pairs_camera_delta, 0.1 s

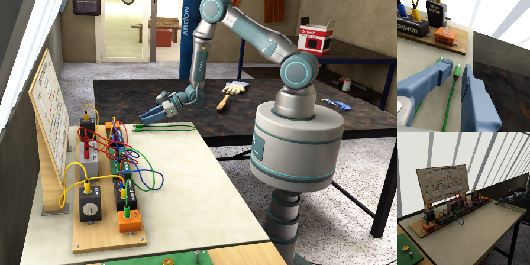R -242 -58 1716, -90 43 -5, -24 -39 89, 24. Base. Camera 655, 7 -92 -38

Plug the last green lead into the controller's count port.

position x=-7 y=+10 z=+2 rotation rx=-0.1 ry=+0.3 rz=+0.1 | base forward=+0 left=+0 turn_left=+0.0
